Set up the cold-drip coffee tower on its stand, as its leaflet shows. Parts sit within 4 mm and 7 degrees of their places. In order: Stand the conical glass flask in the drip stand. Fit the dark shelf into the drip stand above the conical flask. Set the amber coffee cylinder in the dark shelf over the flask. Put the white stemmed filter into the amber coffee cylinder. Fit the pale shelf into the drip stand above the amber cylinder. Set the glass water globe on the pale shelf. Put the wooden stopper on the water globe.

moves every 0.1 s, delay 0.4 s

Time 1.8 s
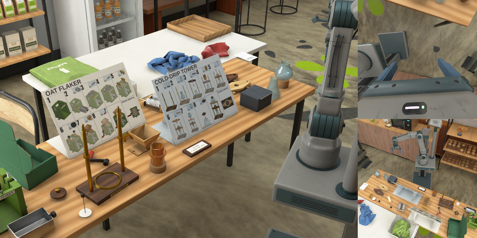C532 R662703690500600499544501590110e638628606

hold
R500498500
R500492500e500492500
R500485500e500484500
R500478500e500479500
R500474500e500479499
R500475500e500479499
R500478500e500479500
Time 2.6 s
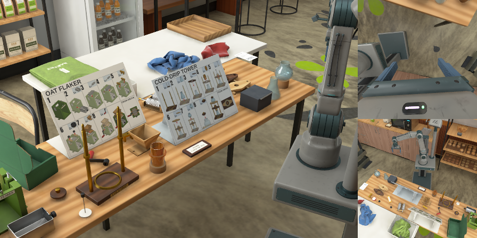C532 R662701690500600499544501590110e638627606

R500479500e500479500
R500479500e500479500
R500479500e500479500
R500479500e500479500
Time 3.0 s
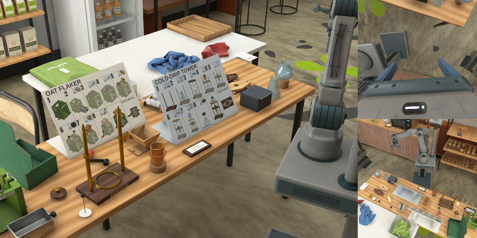C532 R662691690500600499544501590110e638618606

R500479500e500479500
R500480500e500479500
R500483500e500479501
R500490500e500483501
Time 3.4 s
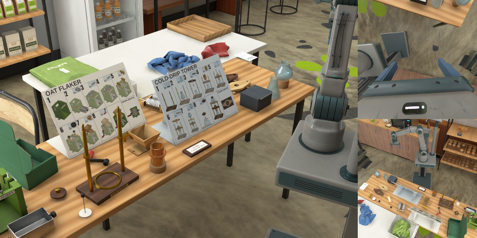C532 R662681690500600499544501590110e638609606

hold
hold
hold
hold
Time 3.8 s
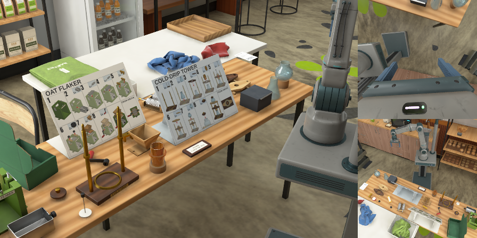C532 R662674690500600499544501590110e638600606

hold
R496505504501504501500
R492511509502508502500
R487517515502512503500
R485522520502516504500
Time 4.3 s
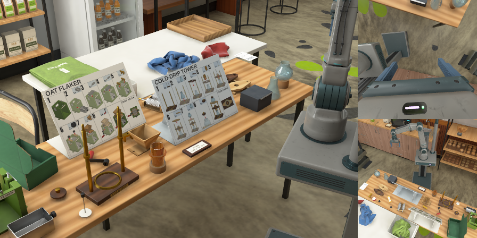C532 R662674690500600499544501590110e638598606

R483524522503518504500
R483525522504519504500
R482525522504519504500
R483525522504519504500
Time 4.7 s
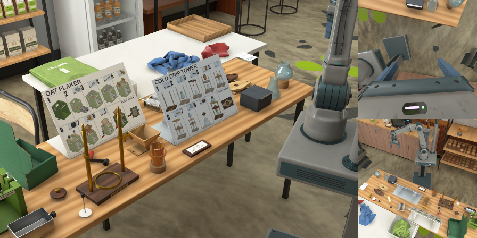C532 R658678694497600501554500584110e638599609

R483525523505519503500
R483525522505519503495
R483525522505518503500
R484525523505518502490
